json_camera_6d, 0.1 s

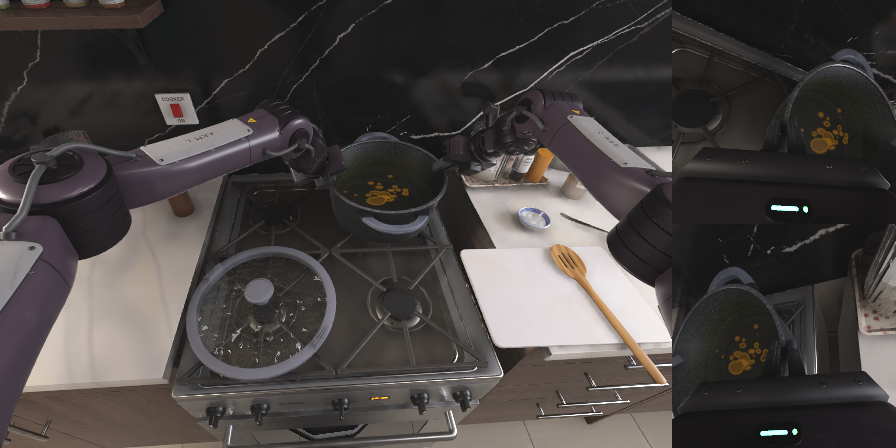R 259 -141 790, -37 14 92, 92 14 35, 9. L -19 -112 767, 18 9 98, 92 -36 -14, 9. Base. Head 0 46. Camera 1487, 0 -69 -72
{"right": {"position": [0.259, -0.141, 0.790], "rotation": [0.080, -0.979, 0.186, 0.924, 0.143, 0.354], "gripper": 0.009}, "left": {"position": [-0.019, -0.112, 0.767], "rotation": [-0.336, -0.930, 0.150, 0.924, -0.356, -0.139], "gripper": 0.009}, "base": [0.000, 0.000, 0.000], "head": [0.001, 0.798]}

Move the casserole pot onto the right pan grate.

{"right": {"position": [0.259, -0.143, 0.789], "rotation": [0.100, -0.977, 0.186, 0.923, 0.161, 0.349], "gripper": 0.000}, "left": {"position": [-0.019, -0.111, 0.767], "rotation": [-0.336, -0.930, 0.151, 0.924, -0.356, -0.140], "gripper": 0.000}, "base": [0.000, 0.000, 0.001], "head": [0.001, 0.798]}
